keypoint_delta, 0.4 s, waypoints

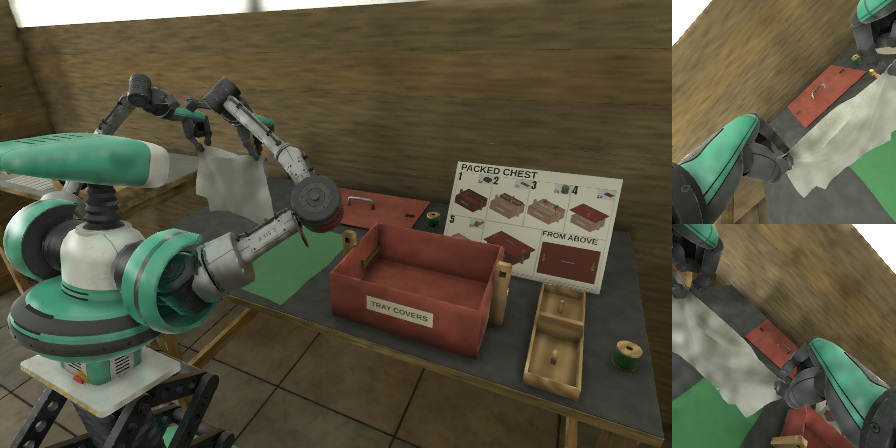R -225 330 1039, 5 99 15, 31 -16 94, 0, tips 15 39 123, 17 54 124, 7 45 65, -10 42 58, -22 41 53. L -397 330 1137, 9 99 12, -62 15 -77, 0, tips 15 -39 123, 16 -55 124, 7 -45 66, -10 -42 58, -22 -41 53. Base. Camera 1499, -3 47 88, 100 6 0

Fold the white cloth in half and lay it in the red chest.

R589497451500500500501500500t500502499i500498499m500500501r500500500l501500500 L588497450502500501503500501t500497499i500502499m500500500r501500500l501500501 B500500500
